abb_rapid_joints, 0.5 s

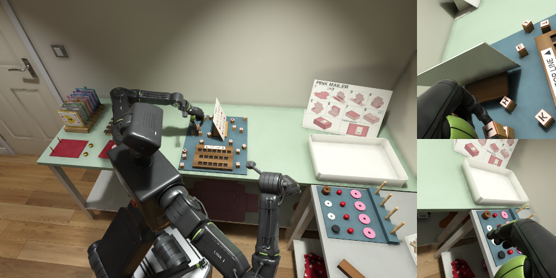R joints 31 83 10 125 87 -97 34, 360 -374 291, 0 0 -100, 100 0 0, 96, tips 15 -12 123, 21 106 124, 4 106 125, -13 107 122, -28 104 102. L joints 97 73 -102 114 76 -51 24, 473 293 108, -2 1 -100, -93 37 2, 6, tips 15 -32 124, 15 -61 126, 7 -44 66, -9 -41 57, -21 -41 52. Torso joints 348. Base. Camera -138 -607 1107, 42 55 -72, 78 -62 -2
T_ROB_R: MoveAbsJ [31.3,83.2,9.8,125.0,86.8,-97.2,33.9], vmax, fine, tool0;
T_ROB_R: g_MoveTo 96.0;
T_ROB_R: Set_thumb [14.9,-12.0,123.1];
T_ROB_R: Set_index [21.1,105.6,124.2];
T_ROB_R: Set_middle [3.9,106.3,125.3];
T_ROB_R: Set_ring [-12.6,106.7,121.6];
T_ROB_R: Set_little [-28.2,104.3,102.2];
T_ROB_L: MoveAbsJ [97.2,73.4,-102.3,113.8,75.8,-50.5,24.0], vmax, fine, tool0;
T_ROB_L: g_MoveTo 6.3;
T_ROB_L: Set_thumb [15.2,-31.5,124.1];
T_ROB_L: Set_index [15.3,-61.3,125.7];
T_ROB_L: Set_middle [6.8,-44.3,65.6];
T_ROB_L: Set_ring [-9.5,-41.2,57.2];
T_ROB_L: Set_little [-21.3,-40.6,52.1];
Set_torso [347.7];
Set_base [0.0,0.0,0.0];

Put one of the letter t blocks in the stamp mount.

T_ROB_R: MoveAbsJ [31.4,83.4,9.5,124.9,86.9,-97.0,33.9], vmax, fine, tool0;
T_ROB_L: MoveAbsJ [99.6,65.2,-101.0,120.7,85.7,-52.7,18.4], vmax, fine, tool0;
T_ROB_L: g_MoveTo 0.0;
T_ROB_L: Set_thumb [16.9,-45.4,120.1];
T_ROB_L: Set_index [17.4,-48.0,120.5];
T_ROB_L: Set_middle [6.8,-44.3,62.6];
T_ROB_L: Set_ring [-10.5,-42.2,56.2];
T_ROB_L: Set_little [-21.0,-40.8,51.9];
Set_base [0.1,0.0,0.0];
